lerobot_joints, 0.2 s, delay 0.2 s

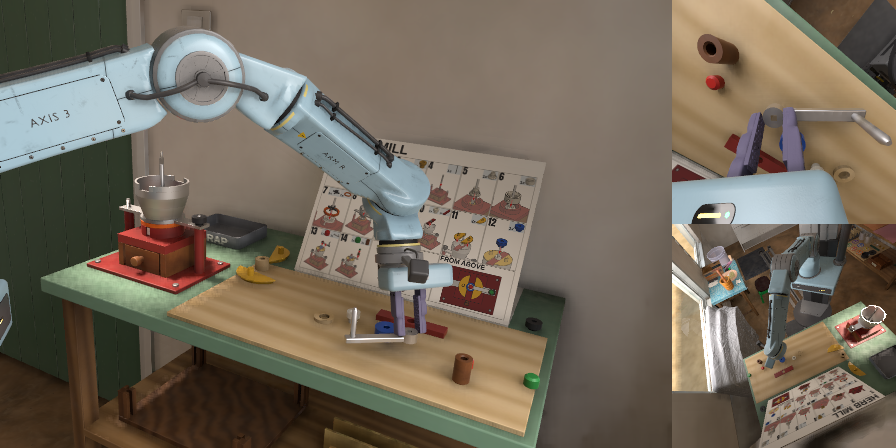R joints -6 65 3 60 -46 70 -91, 730 17 57, 2 -35 -94, -100 -7 0, 22. Torso joints 480. Base. Camera 409 -626 429, 29 91 -30, 96 -28 7
{"j1.pos": -5.8, "j2.pos": 64.5, "j3.pos": 3.0, "j4.pos": 60.5, "j5.pos": -46.2, "j6.pos": 69.6, "j7.pos": -91.4, "grip.pos": 31, "t1.pos": 480.0, "forward.pos": 0.0, "left.pos": 0.0, "turn_left.pos": 0.0}

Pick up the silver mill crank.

{"j1.pos": -4.7, "j2.pos": 64.0, "j3.pos": 4.3, "j4.pos": 62.5, "j5.pos": -47.6, "j6.pos": 64.8, "j7.pos": -96.1, "grip.pos": 0, "t1.pos": 480.1, "forward.pos": 0.1, "left.pos": 0.1, "turn_left.pos": 0.0}
